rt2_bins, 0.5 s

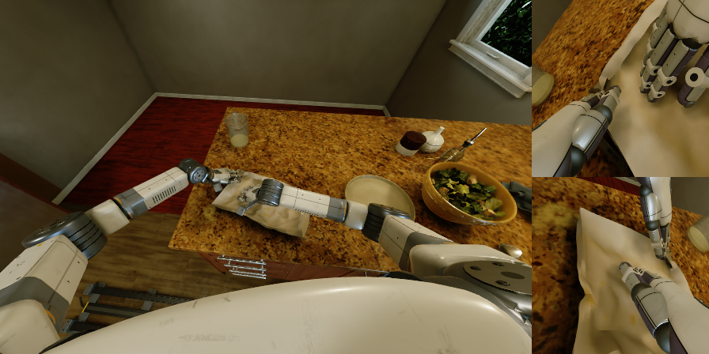R 466 -26 925, -13 -6 -99, 89 43 -14, 29, tips 56 104 74, 26 143 97, 4 153 102, -17 145 97, -40 123 85. L 580 106 924, -8 9 -99, -68 73 12, 30, tips 55 -104 74, 27 -144 97, 5 -153 102, -18 -145 97, -40 -123 85. Base. Head -9 53. Camera 122 -12 1597, 59 -9 -80, -16 -99 0

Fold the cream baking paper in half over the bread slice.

0 124 113 129 127 129 138 186 128 128 128 128 128 128 128 128 128 128 128 128 128 128 128 121 126 124 127 129 131 177 128 128 128 127 128 128 128 128 128 128 128 128 128 128 128 128 128 128 128 128
